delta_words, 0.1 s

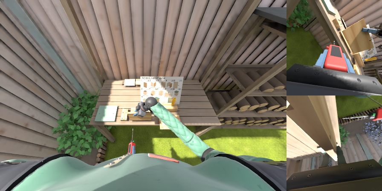R -71 733 375, -61 79 0, 1 1 -100, 16. L -92 861 131, -4 29 96, 68 -70 24, 42. Base. Head 0 52. Camera 1644, 0 79 61, 100 0 0

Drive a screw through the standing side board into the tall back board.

R down 5 away 1 tipaway 0 close 16 L right 35 up 7 tipaway 11 cw 1 tipleft 1 close 10 B500500500
